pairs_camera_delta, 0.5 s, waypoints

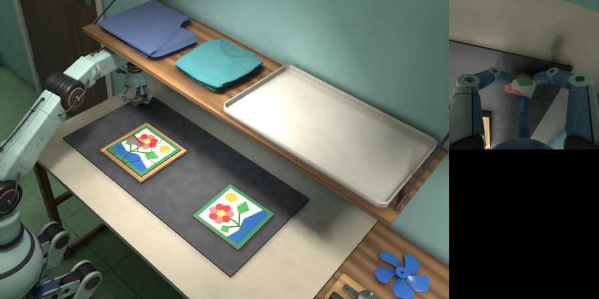R -357 -202 1843, -7 72 69, 86 -31 42, 40, tips 0 -29 133, 24 11 132, -25 13 133. Base. Camera 1178, 7 -72 -69

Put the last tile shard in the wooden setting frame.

position x=-1 y=+0 z=-3 rotation rx=+0.1 ry=+0.0 rz=+0.0 grip=-15 thumb thumb_x=+0 thumb_y=+5 thumb_z=-3 index index_x=-13 index_y=+0 index_z=-5 middle middle_x=+12 middle_y=-6 middle_z=-6 | base forward=-76 left=-11 turn_left=+0.0
